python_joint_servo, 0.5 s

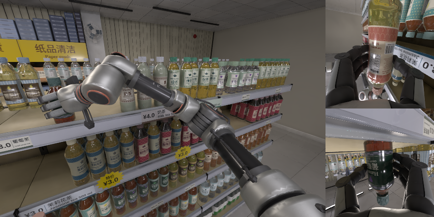R joints 96 20 -60 94 -124 65 129, 651 62 1510, 76 55 -34, -58 81 1, 55, tips 0 -36 145, 23 36 147, 0 37 147, -23 37 146. L joints 13 60 -44 114 -36 26 -7, 487 154 1145, 36 -92 -16, 93 37 0, 49, tips 0 36 145, 23 -30 146, 0 -31 146, -23 -32 147. Torso joints 878. Base. Camera 133 -43 1649, 83 -44 -35, -47 -88 0
right.servo_j([1.682, 0.354, -1.046, 1.638, -2.170, 1.143, 2.255])
right.gripper.move(0.055)
right.move_thumb(0.000, -0.036, 0.145)
right.move_index(0.023, 0.036, 0.147)
right.move_middle(0.000, 0.037, 0.147)
right.move_ring(-0.023, 0.037, 0.146)
left.servo_j([0.230, 1.051, -0.769, 1.983, -0.636, 0.445, -0.119])
left.gripper.move(0.049)
left.move_thumb(0.000, 0.036, 0.145)
left.move_index(0.023, -0.030, 0.146)
left.move_middle(0.000, -0.031, 0.146)
left.move_ring(-0.023, -0.032, 0.147)
torso.move(0.878)
base.move(0.000, 0.000, 0.000)

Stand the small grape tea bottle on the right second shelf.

right.servo_j([1.716, 0.346, -1.026, 1.613, -2.138, 1.166, 2.235])
right.gripper.move(0.038)
right.move_thumb(0.000, -0.011, 0.138)
right.move_index(0.023, 0.018, 0.144)
right.move_middle(0.000, 0.022, 0.145)
right.move_ring(-0.023, 0.024, 0.145)
left.servo_j([0.227, 1.055, -0.766, 1.989, -0.636, 0.443, -0.119])
left.gripper.move(0.034)
left.move_thumb(0.000, 0.012, 0.138)
left.move_index(0.023, -0.017, 0.144)
left.move_middle(0.000, -0.018, 0.144)
left.move_ring(-0.023, -0.019, 0.143)
